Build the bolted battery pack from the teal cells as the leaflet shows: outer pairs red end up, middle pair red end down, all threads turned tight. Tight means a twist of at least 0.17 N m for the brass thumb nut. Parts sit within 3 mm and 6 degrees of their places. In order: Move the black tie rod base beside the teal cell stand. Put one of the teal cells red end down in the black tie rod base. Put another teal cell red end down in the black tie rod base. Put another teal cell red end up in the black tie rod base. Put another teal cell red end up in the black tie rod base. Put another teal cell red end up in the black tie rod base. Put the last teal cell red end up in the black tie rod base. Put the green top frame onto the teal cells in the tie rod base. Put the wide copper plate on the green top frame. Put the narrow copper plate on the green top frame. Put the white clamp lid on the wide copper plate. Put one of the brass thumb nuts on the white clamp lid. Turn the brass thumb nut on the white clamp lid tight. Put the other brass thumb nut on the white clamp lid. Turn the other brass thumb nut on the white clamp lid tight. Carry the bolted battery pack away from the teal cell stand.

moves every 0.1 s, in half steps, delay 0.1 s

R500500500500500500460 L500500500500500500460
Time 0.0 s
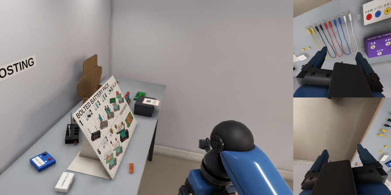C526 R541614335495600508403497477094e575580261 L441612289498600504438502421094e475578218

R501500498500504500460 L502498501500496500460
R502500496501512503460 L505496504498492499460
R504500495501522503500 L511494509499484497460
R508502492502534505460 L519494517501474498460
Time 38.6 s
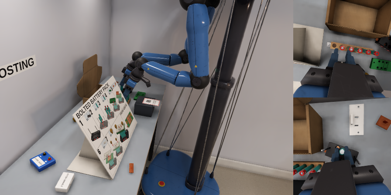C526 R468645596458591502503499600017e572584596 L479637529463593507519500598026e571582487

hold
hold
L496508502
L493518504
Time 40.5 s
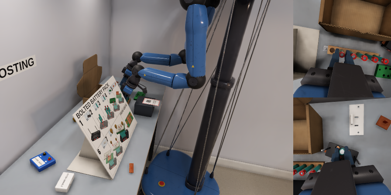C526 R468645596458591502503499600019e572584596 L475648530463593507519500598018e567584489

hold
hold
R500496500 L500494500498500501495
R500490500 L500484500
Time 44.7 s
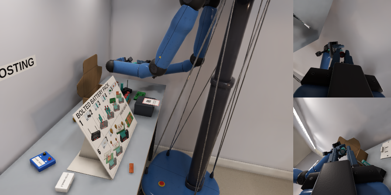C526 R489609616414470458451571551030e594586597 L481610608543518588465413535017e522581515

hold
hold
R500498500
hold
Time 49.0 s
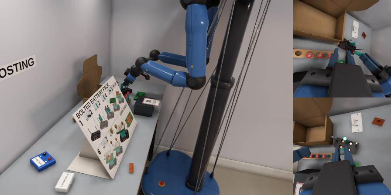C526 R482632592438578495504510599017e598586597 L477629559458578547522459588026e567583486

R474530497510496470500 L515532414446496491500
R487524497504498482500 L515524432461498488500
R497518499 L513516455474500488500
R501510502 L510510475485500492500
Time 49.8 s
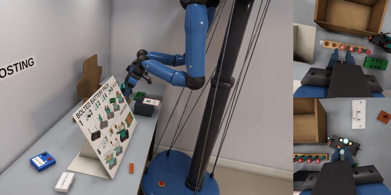C526 R476640591458591501502500600017e580585596 L481637538465593507518500598026e565584486

hold
hold
hold
hold
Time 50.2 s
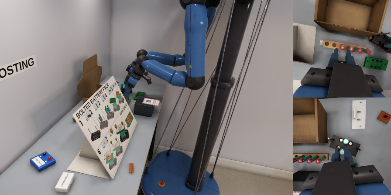C526 R476640591458591500502500600017e580585596 L481637538465593507518500598026e565584486

R500502500
R502504499
R501506497501500502500
R501508497
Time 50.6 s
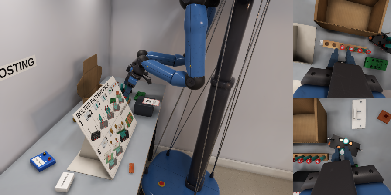C526 R476641591457591501502500600017e580585596 L481637538465593507518500598026e565584486

R502510499
R501510502
R500510500 L500500500
R500510500
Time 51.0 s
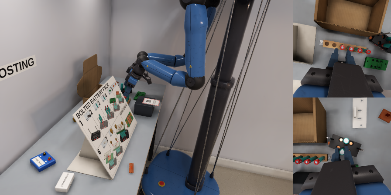C526 R476643591457590501502500600017e581585596 L481637538465593507518500598026e565584486

R500510500
R500508500
R500506500
hold
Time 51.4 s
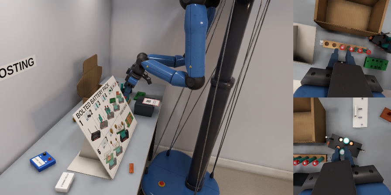C526 R476645591457590501502500600017e581585596 L481637538465593507518500598026e565584486

hold
hold
L496508502
L492518502
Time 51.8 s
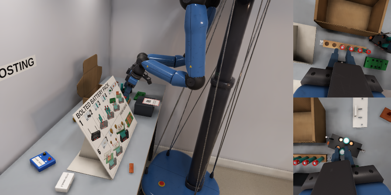C526 R476645591457590501502500600017e580585596 L481637538465593507518500598026e565584486

L490528503
L487536504
L486536503
L487530502
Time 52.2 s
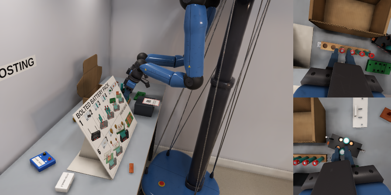C526 R476645591457590501502500600017e580585596 L479643539465593507518500598026e564584488

L492522502
L496512502
L498504501
hold
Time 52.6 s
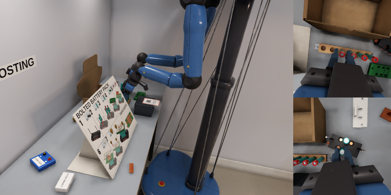C526 R476645591457590501502500600017e580585596 L477648539465593507518500598026e562585489

hold
hold
hold
R500500500
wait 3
R500500500500500500510 L500500500500500500487
R500500500500500500509
hold
hold
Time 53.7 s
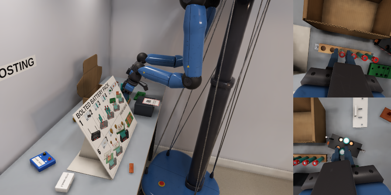C526 R476645591457590501502500600017e580585596 L477648539465593507518500598026e562585489

hold
hold
L500496500
R500498500 L500486500500500500495
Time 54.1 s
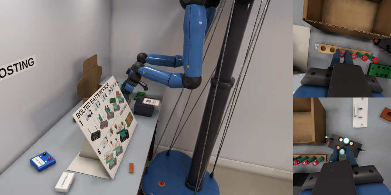C526 R476645591457590501502500600026e580585596 L477648539465593507518500598017e562585489

R500494500 L501470502
R500486500 L501450502500504500500
R500482500 L503432505500510500500
R500478500 L505420511500518500500
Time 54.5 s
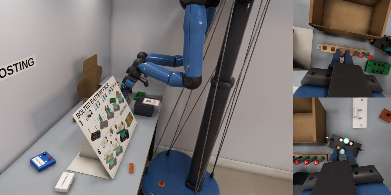C526 R476643591457590501502500600026e581585596 L477640540465593508521500598017e563584489

R500474500 L509422518500530500500
R502474499 L512438528500544500500
R501476502 L513458536500554500500
R503478505 L513478540500560500500
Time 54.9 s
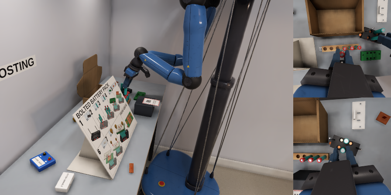C526 R476638591457590501502500600026e581585596 L479624544468593517546500589017e562585489

R507482510 L512490541500564500500
R513486518500498500500 L512496541500564500500
R520490526 L510498542500564500500
R528494529500498500500 L508502543500566500500
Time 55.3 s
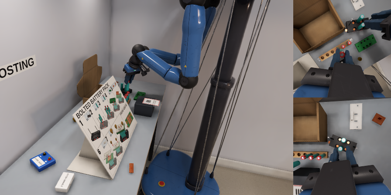C526 R478634594457590500501500600026e582585596 L482622554479593529582500558017e559585492

R534496528500496500500 L504502545500566500500
R538496523500496500500 L504504547500564500500
R541496515500496500500 L498508550500564500500
R543496505 L492512555500564500500
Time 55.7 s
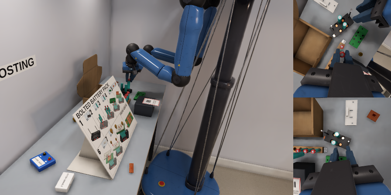C526 R486633600457590499499500600026e589586597 L483623564496593535599500512017e550586498

R543496496500496500500 L484514562500564500500
R542496490 L471522568500560500500
R538496483501496497500 L458530572500552500500
R535498476501496497500 L448538571500540500500
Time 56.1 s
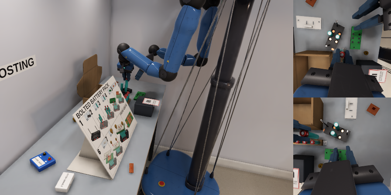C526 R495632599457590498496500600026e599586596 L477628578513593533594499465017e535585509

R532498471500496500500 L447544560501528502500
R525498470 L456542542501516502500
R518498473500498500500 L470536524501506502500
R514498479 L485524510
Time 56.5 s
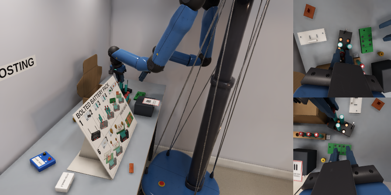C526 R501632593457590498494500600026e605586597 L467637590520593530585499448017e520579522

R509498487 L496514500
L499506498
hold
hold
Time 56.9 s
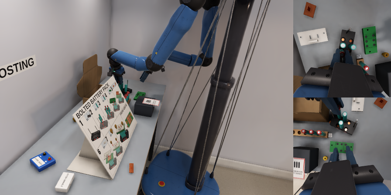C526 R503631590458591497493500600026e607585597 L466640590519593531585500448017e517578523

hold
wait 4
L501502502
L501506502501500502500
L501506502
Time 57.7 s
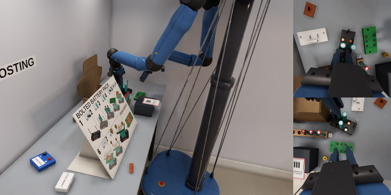C526 R503631590458591497493500600026e607585597 L466640590519593531586500448017e518578523

L504508503501500502500
L504508503501500502500
L501508502
L500508500
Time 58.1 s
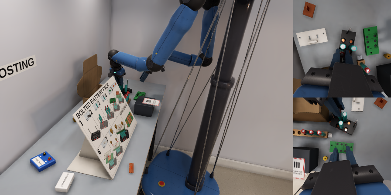C526 R503631590458591497493500600026e607585597 L466642591517593531586501448017e518578523

L500508500
L499510498
L498510501
L498506501
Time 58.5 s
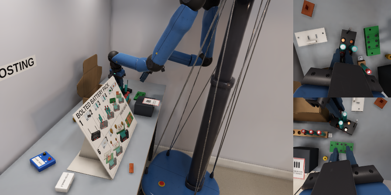C526 R503631590458591497493500600026e607585597 L467644591517593531586502448017e518578523

L498504501
hold
hold
hold
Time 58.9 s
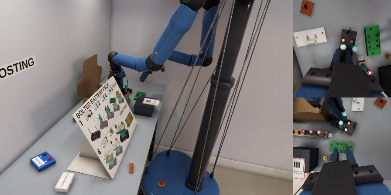C526 R503631590458590497493500600026e607585597 L466645591518593531585501448017e518577524

L500502500501500502510
L500502500501500502509
hold
hold
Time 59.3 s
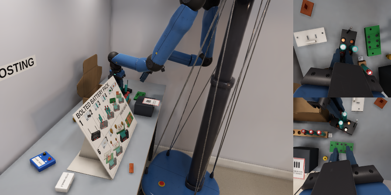C526 R503631590458591497493500600026e607585597 L467645591517593531585501448017e518578523

hold
hold
L500496500
L500488500
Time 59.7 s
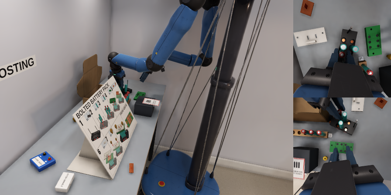C526 R503631590458591497493500600026e607585597 L466646591517593531585502448026e518578523

L501478497
L503464496500498500500
L504456491500494500500
L505452479500488500500
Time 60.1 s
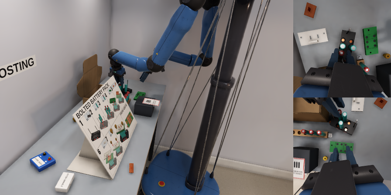C526 R503631590458591497493500600026e607585597 L467639590516593532586502449026e519578522

L510456466499482498500
L516464452499474498500
L518476442499468498500
L520486437500466500500
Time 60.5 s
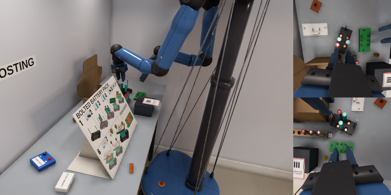C526 R503631590458591497493500600026e607585597 L469631582511593534593502464026e525582516

L520494437502466499500
L520498437501464497500
L520502437499464498500
L519508435499464498500
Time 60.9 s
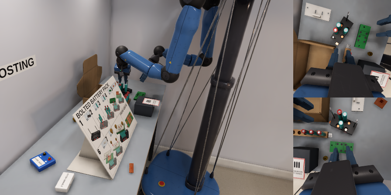C526 R503631590458591497493500600026e607585597 L474629568503593536600501490026e538585506

L519512435500464500500
L519518435500466500500
L517524440500468500500
L515532450499470498500
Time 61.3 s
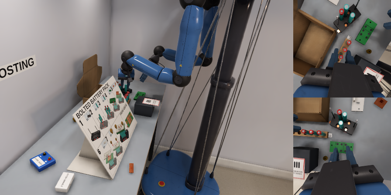C526 R503631590458591497493500600026e607585597 L478633553493593536598500517026e551586498

L511538463499476498500
L504544482500484500500
L499544498500492500500
L497540508
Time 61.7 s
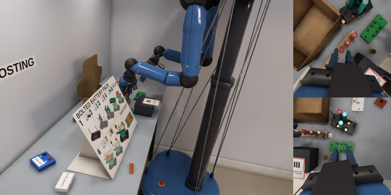C526 R503631590458591497493500600026e607585597 L480641547488593534595500533026e559585494

L496532511
L497522508
L498512505
hold
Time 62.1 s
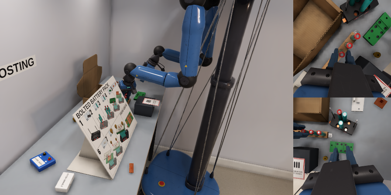C526 R503631590458591497493500600026e607585597 L479648549489593534594500533026e558586495

hold
hold
hold
hold
L500500500500500500487
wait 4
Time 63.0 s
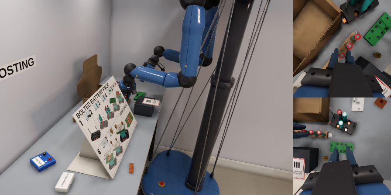C526 R503631590458591497493500600026e607585597 L479648549488593534594500533019e558586495

hold
L502496499
L502486499500500500495
L500472500
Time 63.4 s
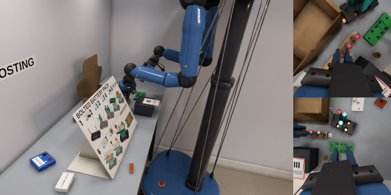C526 R503631590458591497493500600026e607585597 L479647549488593534594500533017e558586495

L499452503
L499432507500504500500
L499416516500508500500
L497408526500512500500
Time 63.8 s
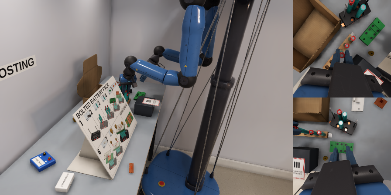C526 R503631590458591497493500600026e607585597 L479635550489593534595500531017e557586495

L496406538500518500500
L495410547500522500500
L493414557500526500500
L494424563502530499500
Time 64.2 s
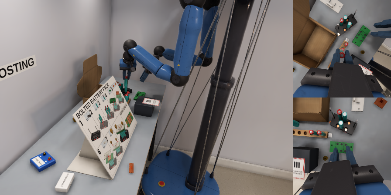C526 R503631590458591497493500600026e607585597 L478615559493593535598500518017e549586499

L495436570502534499500
L494452572500536500500
L493468575500536500500
L491484576500536500500
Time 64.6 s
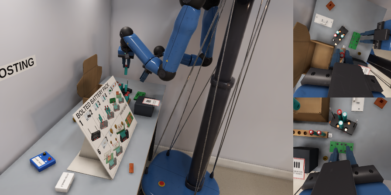C526 R503631590458591497493500600026e607585597 L476602574503593536600500492017e534585510

L491504576500536500500
L494524572502536499500
L494546568502534499500
L493566557500528500500
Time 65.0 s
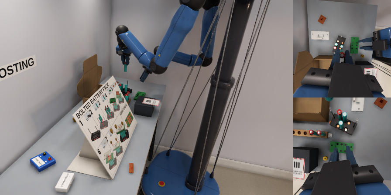C526 R503631590458591497493500600026e607585597 L474605591514593534593499464017e523580521

L494584546501522502500
L495594534501516502500
L497596521501510502500
L498590510501506502500
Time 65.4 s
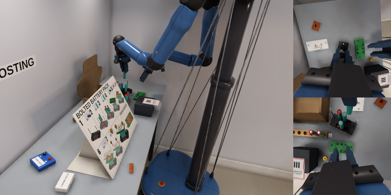C526 R503631590458591497493500600026e607585597 L473624601519593531586499450017e519577527

L499576503
L500556500
L500534500500500500500
L500516500
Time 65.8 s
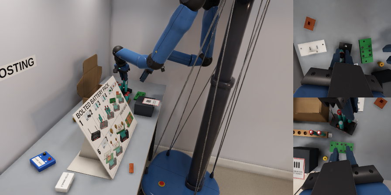C526 R503631590458591497493500600026e607585597 L473639602519593531585500448017e519577528

hold
hold
L499500498
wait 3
L500500500
L499504498501500502500
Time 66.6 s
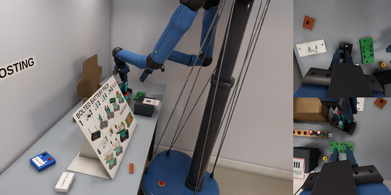C526 R503631590458591497493500600026e607585597 L473640602519593531585500448017e518576528

L498506496
L498506496
L499508498501500502500
L499508498
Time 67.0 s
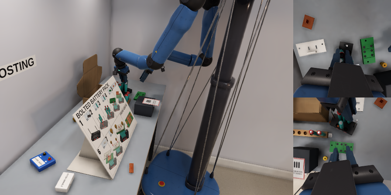C526 R503631590458591497493500600026e607585597 L473641601519593531585500448017e519577528

L499508498
L499508498
L500510500
L502514499
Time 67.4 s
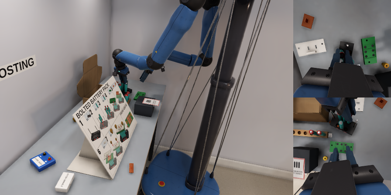C526 R503631590458591497493500600026e607585597 L472643601518593531585501448017e519577528

L500500500
hold
hold
hold
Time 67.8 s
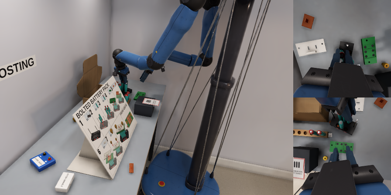C526 R503631590458591497493500600026e607585597 L472643601518593532585501448017e519577527

hold
hold
L502500499
L502504499
